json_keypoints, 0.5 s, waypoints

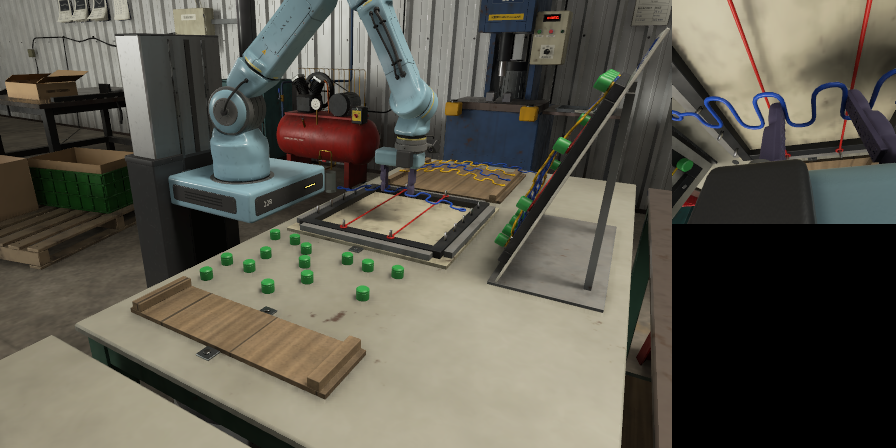R 512 55 77, 0 0 -100, -100 -3 0, 53. Base. Camera 908 -875 375, -50 79 -36, 84 53 0
{"arm": {"points": [511.9, 55.3, 197.2, 548.1, 56.5, 77.1, 475.2, 54.4, 77.3]}, "base": [0.0, 0.0, 0.000]}

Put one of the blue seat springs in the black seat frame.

{"arm": {"points": [512.1, 17.0, 190.7, 543.5, 17.7, 70.6, 480.0, 15.9, 70.8]}}
